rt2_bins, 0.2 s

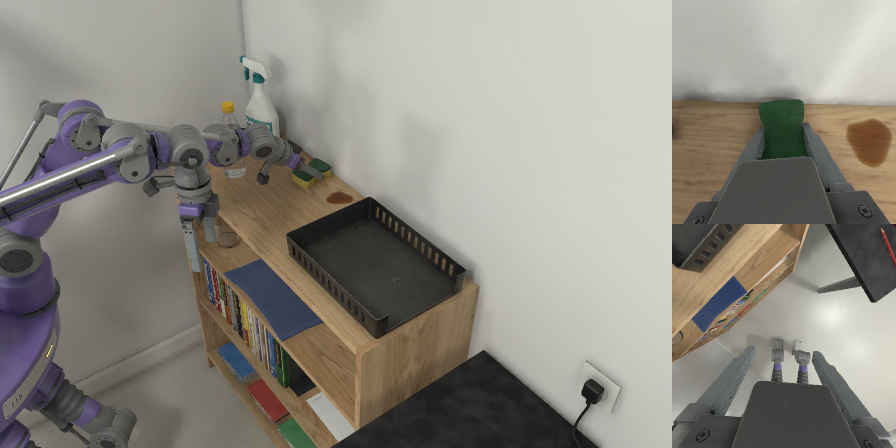R 435 85 460, 0 0 -100, 0 -100 0, 80. L 548 634 294, 43 56 -71, 80 -60 0, 49. Camera 863 -899 1351, -13 77 -62, 99 16 -1

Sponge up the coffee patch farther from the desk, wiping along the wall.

0 128 128 128 128 128 128 0 139 117 128 129 128 121 108
